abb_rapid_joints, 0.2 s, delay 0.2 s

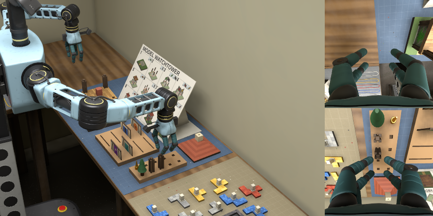R joints 102 72 -113 93 -86 79 103, 469 -413 113, -1 1 -100, -12 99 1, 22, tips 19 -19 131, 19 19 131, -19 19 131, -19 -19 131. L joints 120 92 -113 136 -86 95 -43, 329 318 190, 0 0 -100, 5 -100 0, 50, tips 19 33 131, 19 -33 131, -19 -33 131, -19 33 131. Torso joints 693. Base. Camera -178 -1845 1305, 34 77 -54, 91 -41 0
T_ROB_R: MoveAbsJ [102.0,72.3,-112.5,92.9,-86.2,78.7,102.5], vmax, fine, tool0;
T_ROB_R: g_MoveTo 21.8;
T_ROB_R: Set_thumb [18.6,-19.1,131.2];
T_ROB_R: Set_index [18.6,18.9,131.2];
T_ROB_R: Set_middle [-18.6,19.0,131.0];
T_ROB_R: Set_ring [-18.6,-18.6,131.2];
T_ROB_L: MoveAbsJ [119.7,91.5,-112.8,135.7,-85.5,95.3,-42.7], vmax, fine, tool0;
T_ROB_L: g_MoveTo 49.8;
T_ROB_L: Set_thumb [18.6,33.1,131.0];
T_ROB_L: Set_index [18.6,-33.0,131.2];
T_ROB_L: Set_middle [-18.6,-33.1,131.0];
T_ROB_L: Set_ring [-18.6,33.0,130.9];
Set_torso [692.5];
Set_base [0.0,0.0,0.0];

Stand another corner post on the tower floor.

T_ROB_R: MoveAbsJ [101.1,72.1,-112.8,92.6,-86.9,77.6,102.4], vmax, fine, tool0;
T_ROB_R: g_MoveTo 22.0;
T_ROB_R: Set_thumb [18.6,-18.9,131.2];
T_ROB_R: Set_index [18.6,19.2,131.3];
T_ROB_R: Set_middle [-18.6,19.3,131.1];
T_ROB_R: Set_ring [-18.6,-18.9,131.3];
T_ROB_L: g_MoveTo 50.0;
T_ROB_L: Set_thumb [18.6,33.3,131.7];
T_ROB_L: Set_index [18.6,-32.5,131.4];
T_ROB_L: Set_middle [-18.6,-32.4,131.1];
T_ROB_L: Set_ring [-18.6,32.5,131.4];
Set_base [0.0,-0.1,0.0];
